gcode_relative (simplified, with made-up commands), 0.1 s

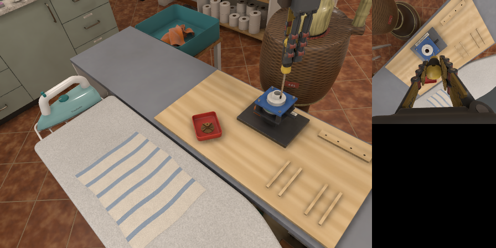R 556 -11 325, 0 1 -100, 86 51 1, 31. Camera 1192 33 747, -56 -35 -75, -41 90 -12

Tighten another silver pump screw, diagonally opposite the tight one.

G91 G1 X-5.9 Y-3.3 Z1.5 A0.1 B-0.3 C12.5 S21.7
